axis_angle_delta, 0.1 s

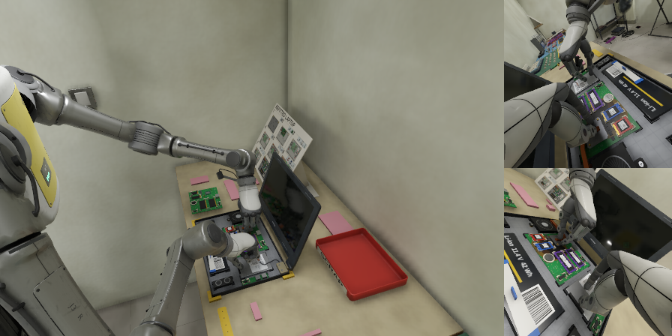R 518 -148 878, 9 2 -100, 98 18 9, 5, tips 16 35 134, 17 66 136, 7 47 80, -11 43 71. L 600 -12 877, -7 6 -100, 23 97 4, 0, tips 17 -38 133, 18 -61 136, 7 -48 70, -11 -45 63. Base. Camera 248 -741 1602, 40 76 -52, 86 -50 -6

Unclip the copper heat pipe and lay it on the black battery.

right position: -0.1 -0.1 -0.9; rotation: -0.49 -0.78 -0.38 0.3; gripper: 1.1; thumb: -0.1 -0.6 0.2; index: 0.0 0.0 0.0; middle: 0.0 0.0 0.0; ring: 0.0 0.0 0.0
left position: 0.1 0.1 0.5; rotation: 0.38 -0.40 0.84 0.3; thumb: 0.4 -3.7 -1.9; index: 0.8 4.1 -2.6; middle: 0.0 0.0 0.0; ring: -0.1 0.0 -0.1
base: 0.0 0.0 0.0
